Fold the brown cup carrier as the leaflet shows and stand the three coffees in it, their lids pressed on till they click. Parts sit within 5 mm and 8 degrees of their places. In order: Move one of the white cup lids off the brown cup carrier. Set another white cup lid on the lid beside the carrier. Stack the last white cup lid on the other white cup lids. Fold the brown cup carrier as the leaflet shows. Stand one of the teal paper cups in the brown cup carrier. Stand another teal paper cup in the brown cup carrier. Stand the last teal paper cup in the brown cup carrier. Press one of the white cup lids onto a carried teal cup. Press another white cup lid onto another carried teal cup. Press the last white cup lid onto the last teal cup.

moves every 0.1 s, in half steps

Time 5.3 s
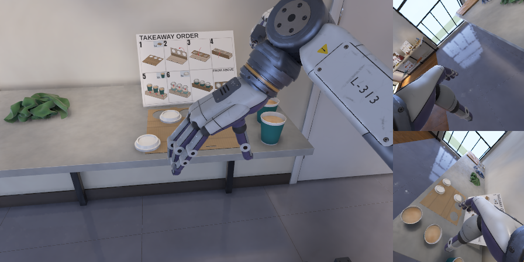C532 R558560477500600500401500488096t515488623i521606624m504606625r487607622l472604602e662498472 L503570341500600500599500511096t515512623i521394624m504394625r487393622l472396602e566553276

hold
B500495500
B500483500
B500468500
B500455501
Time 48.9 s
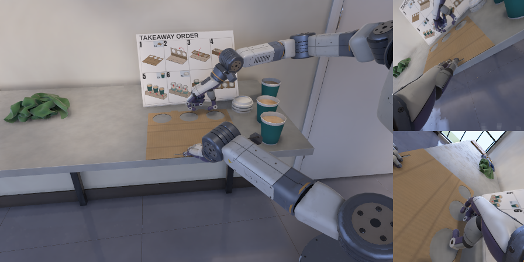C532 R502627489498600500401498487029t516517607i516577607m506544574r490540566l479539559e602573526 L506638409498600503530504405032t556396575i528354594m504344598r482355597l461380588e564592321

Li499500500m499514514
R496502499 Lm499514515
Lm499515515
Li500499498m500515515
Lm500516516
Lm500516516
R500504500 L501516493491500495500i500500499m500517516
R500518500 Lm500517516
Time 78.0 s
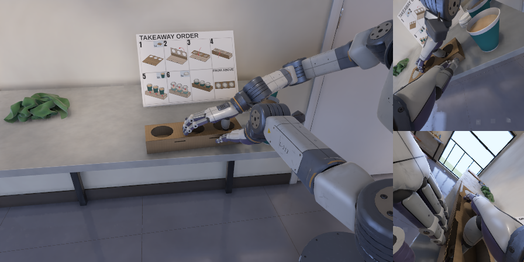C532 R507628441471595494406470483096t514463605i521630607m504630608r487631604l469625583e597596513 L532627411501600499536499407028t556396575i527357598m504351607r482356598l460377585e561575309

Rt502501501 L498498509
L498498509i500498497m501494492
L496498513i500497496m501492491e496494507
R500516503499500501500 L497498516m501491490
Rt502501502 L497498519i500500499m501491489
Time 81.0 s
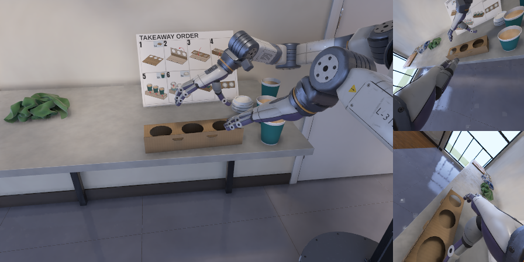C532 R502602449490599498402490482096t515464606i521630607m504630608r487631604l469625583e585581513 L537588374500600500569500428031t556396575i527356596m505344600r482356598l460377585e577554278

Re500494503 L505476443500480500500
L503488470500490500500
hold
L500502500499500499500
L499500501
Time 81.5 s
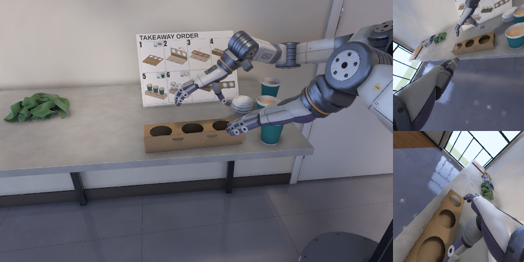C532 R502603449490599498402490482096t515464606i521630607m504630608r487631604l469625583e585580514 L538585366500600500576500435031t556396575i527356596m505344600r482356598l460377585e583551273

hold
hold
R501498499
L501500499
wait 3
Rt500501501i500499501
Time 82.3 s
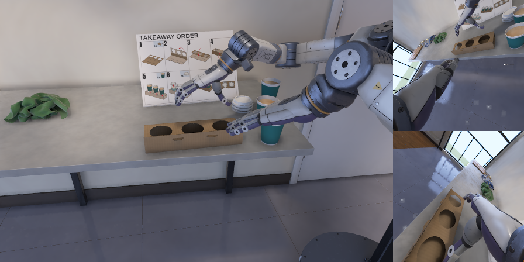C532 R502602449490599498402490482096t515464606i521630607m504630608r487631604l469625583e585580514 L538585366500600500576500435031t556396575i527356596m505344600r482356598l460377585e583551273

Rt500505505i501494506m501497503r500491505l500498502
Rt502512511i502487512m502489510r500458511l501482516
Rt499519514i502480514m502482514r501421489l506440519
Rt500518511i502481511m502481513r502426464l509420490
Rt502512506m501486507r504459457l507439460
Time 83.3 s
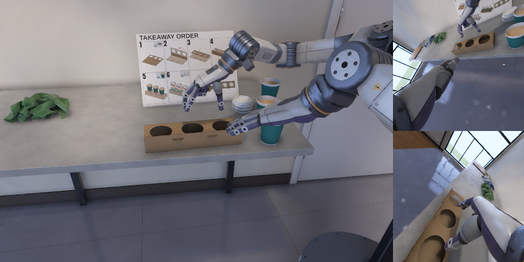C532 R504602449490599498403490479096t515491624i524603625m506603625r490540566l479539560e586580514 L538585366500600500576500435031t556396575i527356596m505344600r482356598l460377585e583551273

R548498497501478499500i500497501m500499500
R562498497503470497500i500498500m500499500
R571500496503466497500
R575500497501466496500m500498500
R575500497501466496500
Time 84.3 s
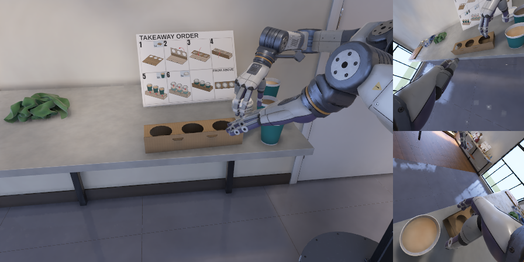C532 R539602447497600498430496429093t515493624i524600625m506601625r490540566l479539560e608570529 L538585366500600500576500435031t556396575i527356596m505344600r482356598l460377585e583551273

R576500496501466496500
R573502496501466496500
R563500495503470497500
R548500497503476497500
R531500498501484496500
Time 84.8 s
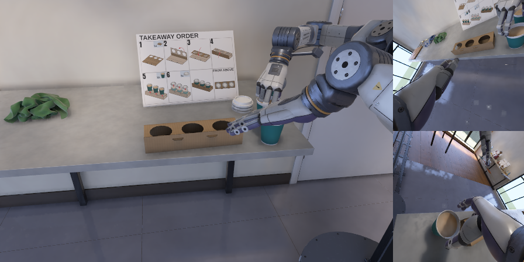C532 R557602446499600500452499412093t515493624i524600625m506601625r490540566l479539560e617563533 L538585366500600500576500435031t556396575i527356596m505344600r482356598l460377585e583551273

R514500499
hold
R500500500500500500500
hold
R500512500
R500530500
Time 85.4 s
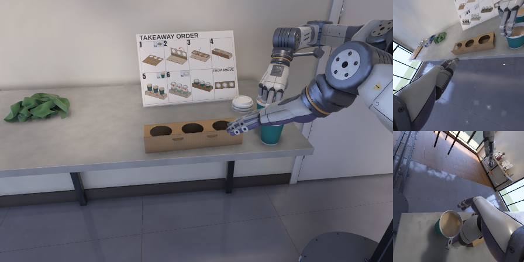C532 R559604446500600500455500411093t515493624i524600625m506601625r490540566l479539560e618563533 L538585366500600500576500435031t556396575i527356596m505344600r482356598l460377585e583551273

R500542500
R499544501
R500534500
R500516500
hold
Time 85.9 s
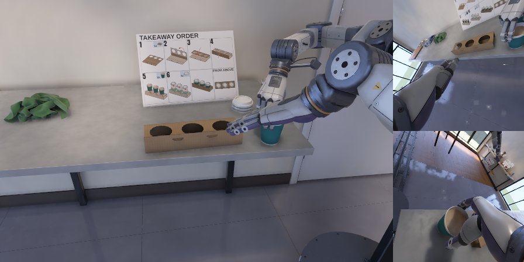C532 R559612446500600500455500411093t515493624i524600625m506601625r490540566l479539560e618565533 L538585366500600500576500435031t556396575i527356596m505344600r482356598l460377585e583551273

hold
Rt500508500i500494500m500493500
Rt500514500i500488500m500487500
Rt500513500i500489500m500488500
Rt499511500i500489500m500488500
Rt500504500i499500500m500499500
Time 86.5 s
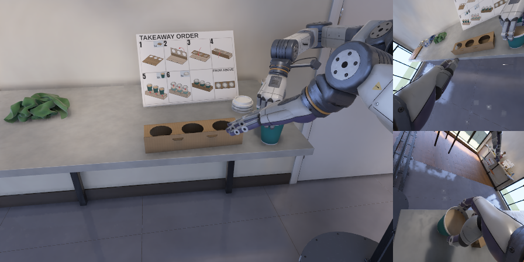C532 R559612446500600500455500411071t515503624i524589625m506589625r490540566l479539560e618565533 L538585366500600500576500435031t556396575i527356596m505344600r482356598l460377585e583551273

Rt500510501i499498501m500498500r500500497l500500498
Rt501516500i499496500m500496499l501500497
Ri500494500r500500497
Rt501515500i500492500m500492499r500500497l501501497
Rt500514500r500500497
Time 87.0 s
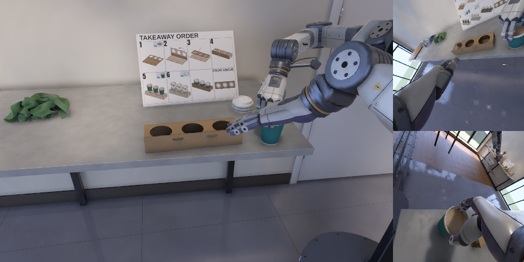C532 R559612447500600500455500411070t516506624i524591625m506590625r490540562l479539556e618565533 L538585366500600500576500435031t556396575i527356596m505344600r482356598l460377585e583551273

Rr500500497l500500498
Rr500500497l500500498
hold
R501496499r500501498l500501498
R501480499
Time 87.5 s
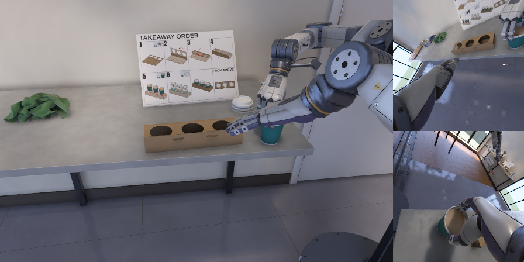C532 R559612446500600500455500411070t515505624i524590625m506590625r491540558l479540553e618565533 L538585366500600500576500435031t556396575i527356596m505344600r482356598l460377585e583551273

R500458500
R499442501t501515500r499501498l500501499
R500434500
R499430499500502500500
R493434499500504500500r500502499e481492497
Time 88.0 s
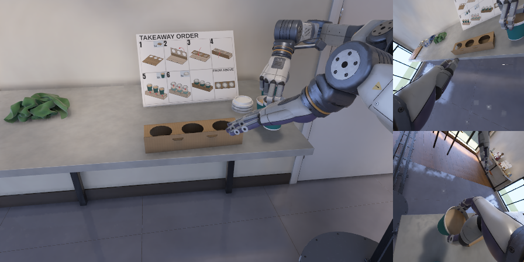C532 R559595446500600500454500411070t515505625i524590625m506590625r490542556l478542551e617562533 L538585366500600500576500435031t556396575i527356596m505344600r482356598l460377585e583551273

R463450499500510500500e461506489
R433470497500518500500 L500500500
R413490495499522499500
R405498495500526500500
R404500497500526500500
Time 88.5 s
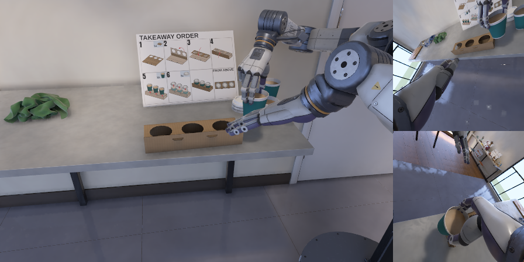C532 R539590445501600500439500421070t516506625i524590625m506590625r490543556l478542551e602568528 L538585366500600500576500435031t556396575i527356596m505344600r482356598l460377585e583551273

R405500495501528501500
R405502495501528501500
R405502495501526501500
R405500495500526503500
R405500495500528503500
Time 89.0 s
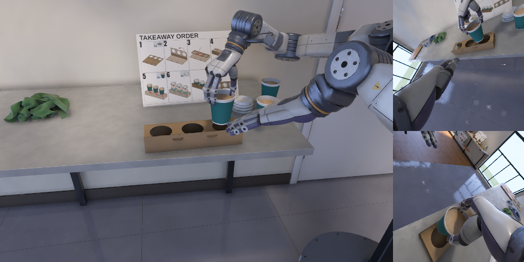C532 R514591444501600499421500438070t516506625i524590625m506590625r490543556l478542551e586573517 L538585366500600500576500435031t556396575i527356596m505344600r482356598l460377585e583551273

R404500497500528503500e445498456
R405502495501528501500e447492455
R405500495501528501500
R404500497500526503500
R404502497500526503500
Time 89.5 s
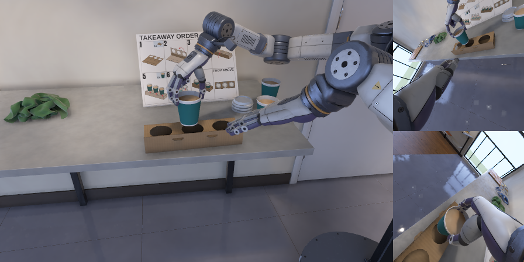C532 R488591443501600499409501459070t516506625i524590625m506590625r490543556l478542551e571572503 L538585366500600500576500435031t556396575i527356596m505344600r482356598l460377585e583551273

R405502495500528503500
R409506496501524501500
R422512497501520501500
R442520499500512503500
R466526499500506503500
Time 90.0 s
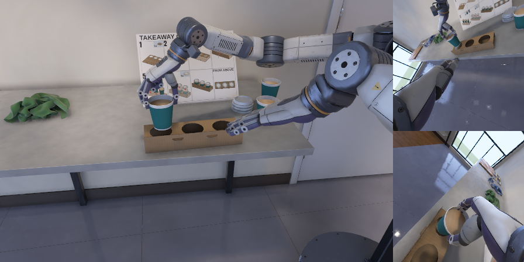C532 R469595442501600499403501476070t516506625i524590625m506590625r490543556l478542551e561569488 L538585366500600500576500435031t556396575i527356596m505344600r482356598l460377585e583551273

R485518502
R497506500
hold
hold
R500514500
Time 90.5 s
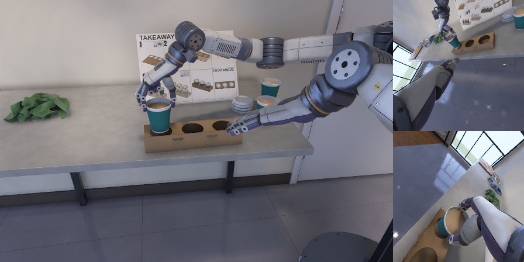C532 R467597442500600500403500476070t516506625i524590625m506590625r490543556l478542551e560570487 L538585366500600500576500435031t556396575i527356596m505344600r482356598l460377585e583551273

R500530500
R501540501
R501540501
R501542501
R500536500
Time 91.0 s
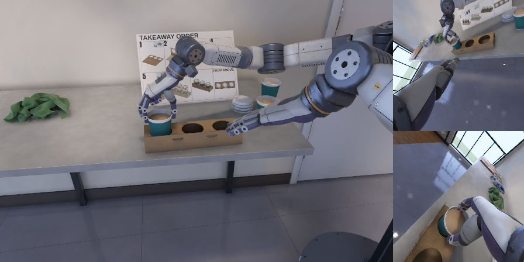C532 R468607442500600500403500476070t516506625i524590625m506590625r490543556l478542551e562575487 L538585366500600500576500435031t556396575i527356596m505344600r482356598l460377585e583551273

R500528500e503506503
R500518500
R500506500
hold
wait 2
R500502500t501507500i499496500m500496500
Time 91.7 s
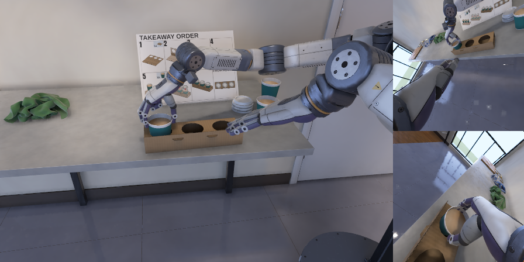C532 R467611442500600500403500476070t516506625i524590625m506590625r490543556l478542551e562576487 L538585366500600500576500435031t556396575i527356596m505344600r482356598l460377585e583551273

Rt501500500i500500501m500500501
Rt500498500i500502500m500502500
Rt500496500i500504500m500504500
Rt500489500i500510500m500510500r500499502l500499502
Ri500508500m500508500r500496503l500499504
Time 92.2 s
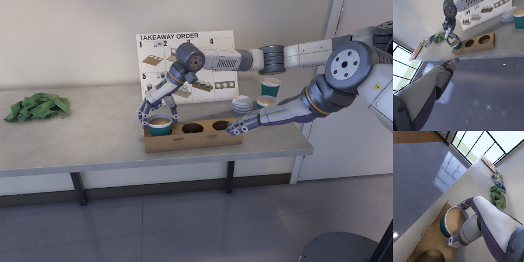C532 R467612442500600500403500476088t516496625i524600626m506598626r490542557l478541553e562576487 L538585366500600500576500435031t556396575i527356596m505344600r482356598l460377585e583551273

Rr500499505l500499503
Rt499499500r500499503l501498503
Rr500501505l501498503
Rl501499503
R500486500r500501503
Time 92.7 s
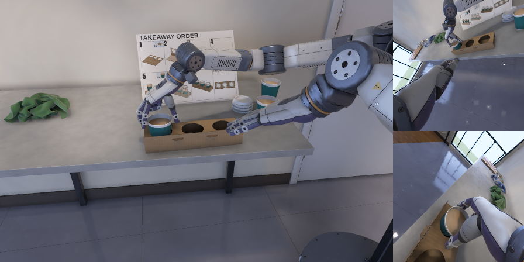C532 R467612442500600500403500476093t515493625i524601626m506601625r490541563l479539557e562576487 L538585366500600500576500435031t556396575i527356596m505344600r482356598l460377585e583551273

R500462500r500500502l500500502
R513446506
R536444514500496500500r500499501
R561458525500492500500r500499501
R581480532500490500500
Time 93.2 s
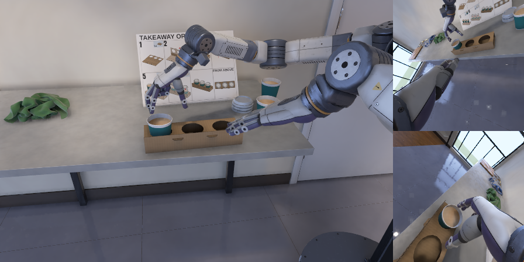C532 R477599445499600500404499473093t515493625i524601626m506601625r490540566l478539559e565573494 L538585366500600500576500435031t556396575i527356596m505344600r482356598l460377585e583551273

R593500537500490500500
R597504539500490500500e571508580
R600506538500490497500e574498577
R600504538500488497500
R597504539500488497500
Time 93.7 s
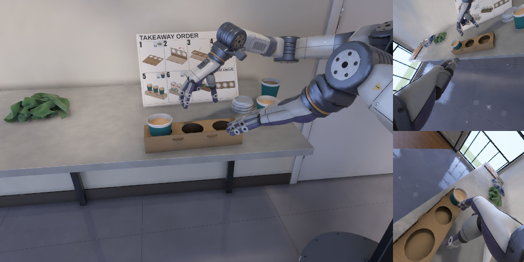C532 R500600455499600500406499465093t515493625i524601626m506601625r490540566l478539559e584575515 L538585366500600500576500435031t556396575i527356596m505344600r482356598l460377585e583552273

R599504540499490499500
R599504540499490499500
R600504538500488497500
R598504537500488497500
R596504537499490499500
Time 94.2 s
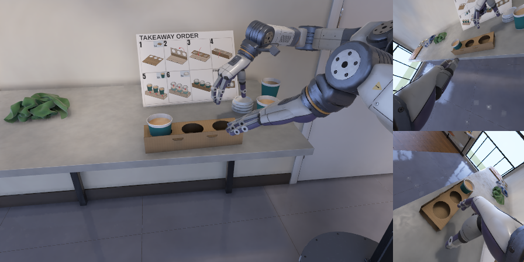C532 R528601466499600500411500455093t515493625i524601626m506601625r490540566l478539559e608567530 L538585366500600500576500435031t556396575i527356596m505344600r482356598l460377585e583551273

R599504540499490499500
R599504540499488499500
R597504539500488500500
R593504535500490500500
R584502532500492497500e596412486
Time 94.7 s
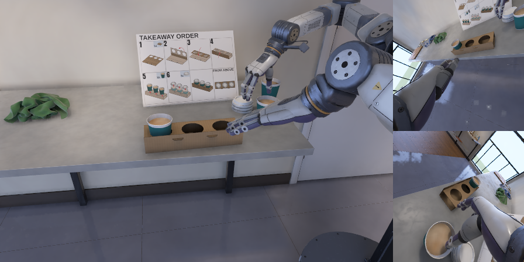C532 R554602476499600500416499446093t515493625i524601626m506601625r490540566l478539559e639542535 L538585366500600500576500435031t556396575i527356596m505344600r482356598l460377585e583551273

R567502528500494497500
R541502518499496499500
R517502508
hold
hold
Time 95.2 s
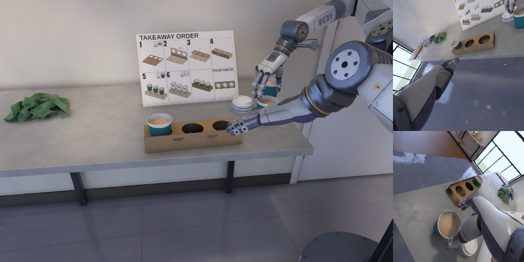C532 R561602479500600500417500444093t515493625i524601626m506601625r490540566l478539559e650533533 L538585366500600500576500435031t556396575i527356596m505344600r482356598l460377585e583551273

hold
R500520500
R501538499
R501546499
R501540501
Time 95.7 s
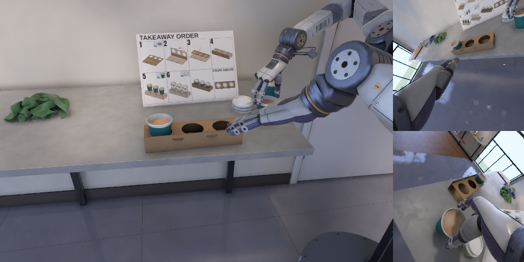C532 R561610479500600499417500444093t515493625i524601626m506601625r490540566l478539559e648534533 L538585366500600500576500435031t556396575i527356596m505344600r482356598l460377585e583551273

R500524500
hold
R500500500
hold
Rt500504500i500494500m500494500
Rt500510500i500488500m500488500
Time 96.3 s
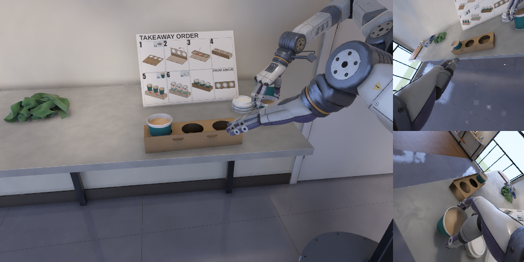C532 R562612479500600500417500445085t515496625i524596626m506597625r490540566l478539559e647535533 L538585366500600500576500435031t556396575i527356596m505344600r482356598l460377585e583551273

Rt500510500m500488500
Rt500509499i500490499m500488500
Rt500498500i500501500m500495500
Rt500503500i499500500m500499499
Rt500511501i499498501m500498500r500500497l501501498
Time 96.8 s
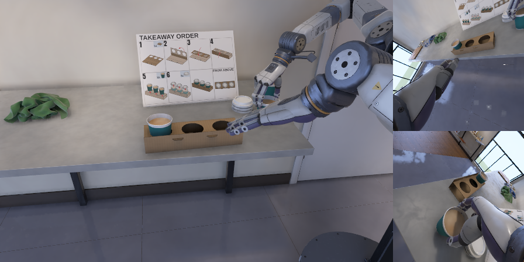C532 R562612479500600500417500445072t515501624i524590625m506588625r490540566l479539559e647535533 L538585366500600500576500435031t556396575i527356596m505344600r482356598l460377585e583551273

Rt501517500i499493500m500496499
Rt501514500m500494499r500500497l501501497
Rt501514500i500492500m500492499r500500497
Rr500500497l500500498
Rr500500497l500500498
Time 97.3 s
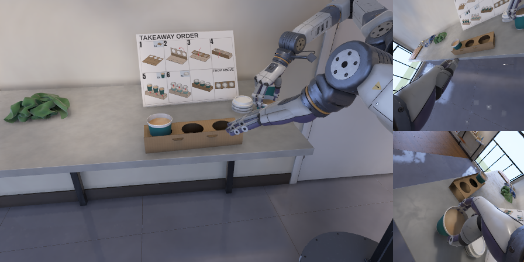C532 R562612479500600500417500445070t515504625i524589625m506588625r490540561l479540555e647535533 L538585366500600500576500435031t556396575i527356596m505344600r482356598l460377585e583551273

Rr500500497l500500498
R500496500
R500480500r500501497l500501498
R500458500
R501442499
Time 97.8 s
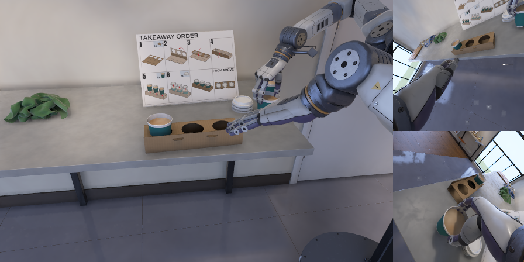C532 R562606479500600500417500445070t515504625i524589625m506588625r490541557l479541552e648533533 L538585366500600500576500435031t556396575i527356596m505344600r482356598l460377585e583551273

R499434499r499501499l500501499
R485436492
R469446486500502500500
R445466475500504500500r500502499l500500499
R424486464500504500500
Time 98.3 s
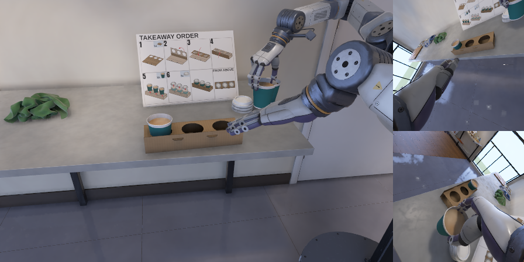C532 R553593475500600500416500446070t515504625i524589625m506588625r490543556l478542551e644538534 L538585366500600500576500435031t556396575i527356596m505344600r482356598l460377585e583551273

R413496459500506500500
R411498458500506500500
R414496458500506500500e383600481
R414496458500506500500e386578468
R414496458501506501500
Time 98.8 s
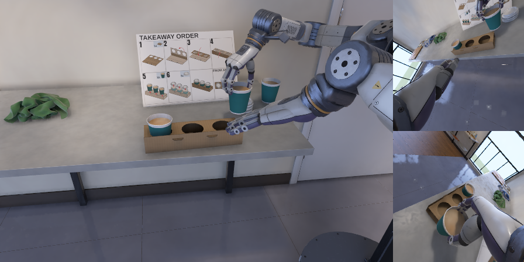C532 R530593464501600499413500451070t515504625i524589625m506588625r490543556l478541551e612564532 L538585366500600500576500435031t556396575i527356596m505344600r482356598l460377585e583551273

R414496458501506501500
R414496458501506501500
R416496459501506501500
R416496459500506503500
R416498459500506503500
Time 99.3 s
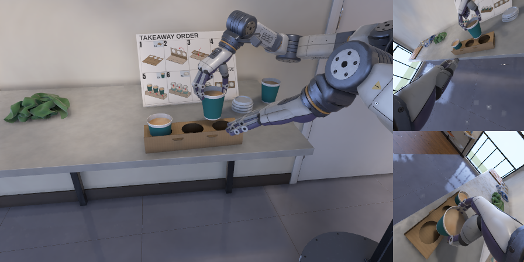C532 R509592454501600500411500455070t515504625i524589625m506588625r490543556l478541551e587574517 L538585366500600500576500435031t556396575i527356596m505344600r482356598l460377585e583551273

R421502462501506501500
R430508467
R451518477499502501500
R471524487
R490518496
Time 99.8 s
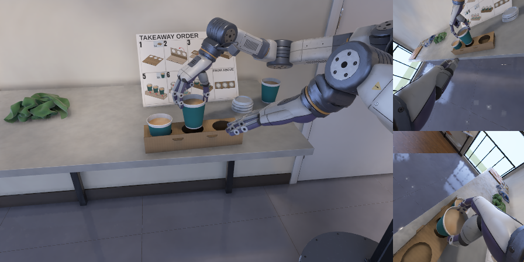C532 R493596446501600499409500458070t515504625i524589625m506588625r490543556l478541551e575577506 L538585366500600500576500435031t556396575i527356596m505344600r482356598l460377585e583551273

R497506500
hold
R500498500501500501500
hold
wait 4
R503498500
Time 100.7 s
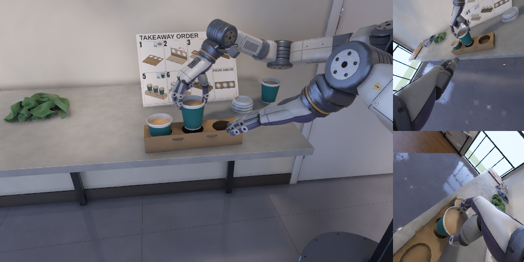C532 R493597446500600500409500458070t515504625i524589625m506588625r490543556l478541551e575577506 L538585366500600500576500435031t556396575i527356596m505344600r482356598l460377585e583551273

hold
hold
R500498500
hold
R500506500
R500520500
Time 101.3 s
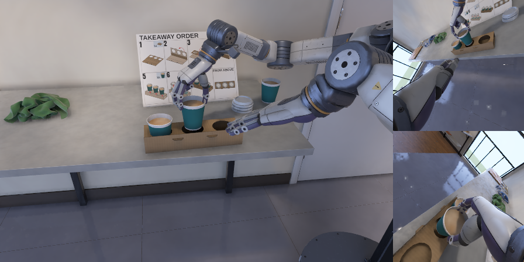C532 R493598446500600500409500458070t515504625i524589625m506588625r490543556l478541551e575577506 L538585366500600500576500435031t556396575i527356596m505344600r482356598l460377585e583551273

R500534500
R500542500
R500542500
R500540500
R500532500
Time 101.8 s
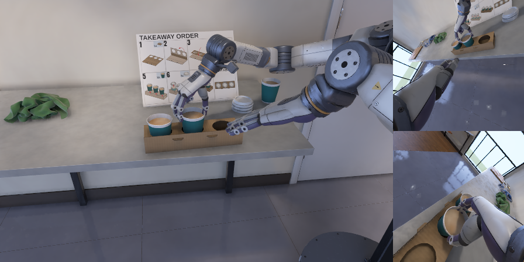C532 R493608446500600500409500458070t515504625i524589625m506588625r490543556l478541551e578582506 L538585366500600500576500435031t556396575i527356596m505344600r482356598l460377585e583551273

R500524500e504504504
R500512500
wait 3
R500500500t500510500i499494500m500494500
Rt500504500i500498500m500498500
Rt500499500i500501500m500501500
Rt500497500i500503500m500503500
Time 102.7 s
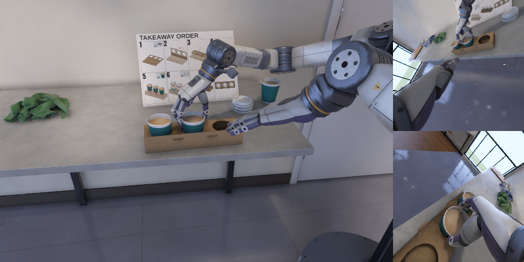C532 R493611446500600500409500458072t515502624i524590625m506589625r490543556l478541551e578582506 L538585366500600500576500435031t556396575i527356596m505344600r482356598l460377585e583551273

Rt500495500i500505500m500505500
Rt500490500i500510500m500512500r500498504l501499504
Rt500493500m500510500l500499503
Rr500498507l501498506
Rr500500504l500499503
